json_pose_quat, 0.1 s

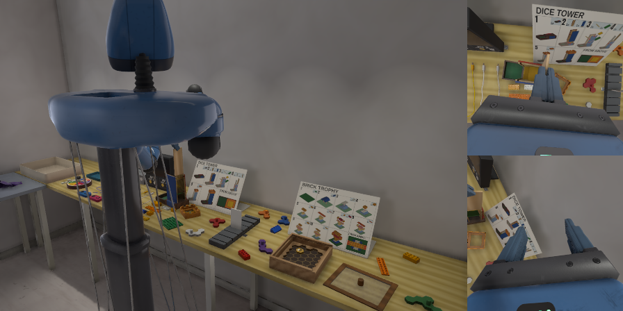R 704 257 635, 74 32 -59, 67 -27 69, 70. L 675 457 401, 52 -9 -85, -18 -98 0, 4. Base. Camera -778 -876 881, 82 51 -26, 53 -85 -1
{"right": {"position": [0.704, 0.257, 0.635], "rotation": [0.138, 0.672, 0.588, 0.429], "gripper": 0.070}, "left": {"position": [0.675, 0.457, 0.401], "rotation": [0.025, 0.958, -0.085, 0.273], "gripper": 0.004}, "base": [0.000, 0.000, 0.000]}

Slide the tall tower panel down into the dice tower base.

{"left": {"position": [0.675, 0.457, 0.393], "gripper": 0.000}}
